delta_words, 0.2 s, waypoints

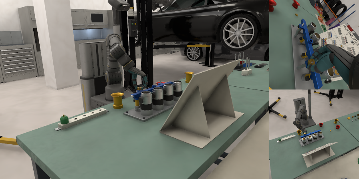R 15 295 1067, -2 100 0, 100 2 -4, 17, tips 11 23 104, 18 53 105, 4 53 105. Base. Camera 419, -1 28 96, 100 4 0

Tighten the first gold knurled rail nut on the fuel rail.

R up 1 away 1 cw 40 close 15t504515495i499490496m500496498 B500500500
